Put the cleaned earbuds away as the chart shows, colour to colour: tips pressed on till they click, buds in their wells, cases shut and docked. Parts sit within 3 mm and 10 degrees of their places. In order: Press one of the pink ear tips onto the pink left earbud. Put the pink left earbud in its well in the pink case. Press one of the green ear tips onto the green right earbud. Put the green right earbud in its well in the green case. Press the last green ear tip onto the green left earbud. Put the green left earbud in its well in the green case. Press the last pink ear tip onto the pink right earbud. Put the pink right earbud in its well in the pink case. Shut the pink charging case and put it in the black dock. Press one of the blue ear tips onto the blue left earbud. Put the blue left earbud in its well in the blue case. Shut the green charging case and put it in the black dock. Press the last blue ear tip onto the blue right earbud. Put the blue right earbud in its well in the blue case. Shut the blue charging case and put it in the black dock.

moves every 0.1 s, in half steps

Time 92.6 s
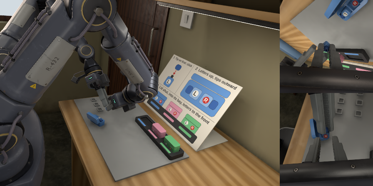C526 R485608430451571551572500569024e474510361 L481609434549571449530541586011e397521493

hold
R498500499
R497502501 L498500499500500500504
R490506506
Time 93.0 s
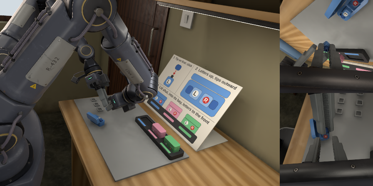C526 R485608430451571551572500569024e475510362 L481609434549571449530541586011e397521493

R484512509
R484514509e502506517
R491510509500500500494e500506516
R495504504
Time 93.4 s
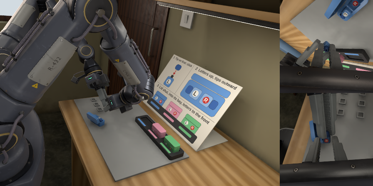C526 R482611432451571551572501569023e475511364 L481609434549571449530542586011e397522493

hold
R499498497500500500494
hold
hold
R498500499 L500498500500500500510
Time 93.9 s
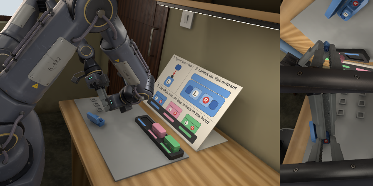C526 R483611432451571551572501569015e475511364 L481609434549571449530542586011e397522493

R498500499500500500494 L498498499500500500509
hold
hold
L497496501
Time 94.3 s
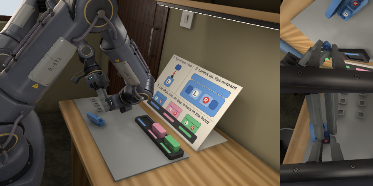C526 R482611432451571550572501569015e475511364 L481609434549571449530542586020e397522493

L492484507
L486470517501498503500
R499502497 L484460541505490516500
R499510497497500496500 L487460568509480533500e475446450
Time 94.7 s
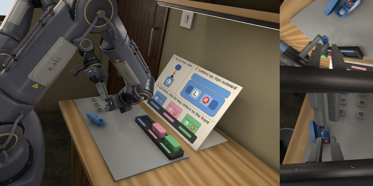C526 R483612432451571550572501569015e475511364 L479603440546575452523542588020e391517491

R492520502486498483500 L498468602518464554500e505446434
R478526511471494466500 L503476627528450568500e538462439
R459528521452488446500e412470559 L506478634535442569500
R447524530439486432500e390474579 L505480631539440562500
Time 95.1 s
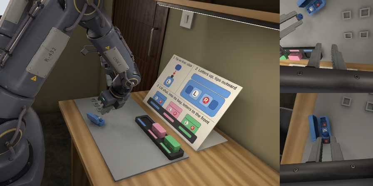C526 R477617435470591528568500573015e466508372 L480598465519596480476524594020e396509479

R452516533443486434500e382490590 L503484609535450549500
R466508525456490448500e388504587 L503486582529462534500
R483502511474494469500e426508555 L500492546519478520500
R492500502489498487500e469504524
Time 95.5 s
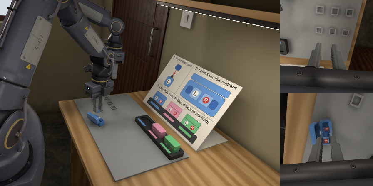C526 R471619439499600500563500578015e445507387 L480596479500600499452501588020e406511476

hold
L501500498502500501500
hold
L499498497
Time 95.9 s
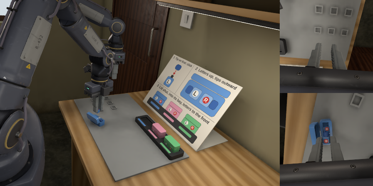C526 R471619439499600500563501577015e444507388 L481596479500600500452500588020e407511476

R495506502
R489518508
R489528508
R495532502
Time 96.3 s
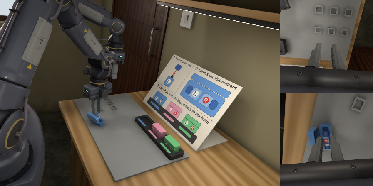C526 R470623441499600500563501577015e444509391 L480596479500600500452500588020e407511476

R499528497
R499520497
R499514497
R499510497
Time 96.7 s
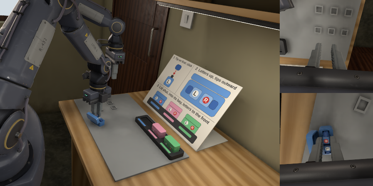C526 R470628441499600500563501577015e445511393 L480596479500600500452500588020e407511476

hold
hold
R500500500501498498510
R500500500501498498504
R498500499500500500500
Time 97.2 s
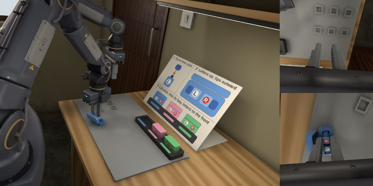C526 R470628441500600500563500578015e445511394 L480596479500600500452500588020e407511476

hold
hold
hold
R501498498
